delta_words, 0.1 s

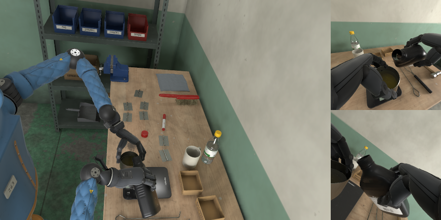R 53 832 540, 47 87 13, 86 -48 15, 50, tips 16 13 123, 27 80 124, 6 80 125, -15 79 121. L -10 854 662, 5 79 -62, -100 0 -9, 73, tips 17 -2 124, 28 -90 125, 6 -93 125, -16 -87 121. Camera 1028, 11 64 76, 99 -17 0

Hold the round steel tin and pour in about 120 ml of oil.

R right 3 down 6 near 5 tipaway 8 tipleft 4 close 15t504546485i499475494m500485496r499493499 L left 4 down 3 away 11 ccw 2 close 15t501477499i500514500m500508500r499503500
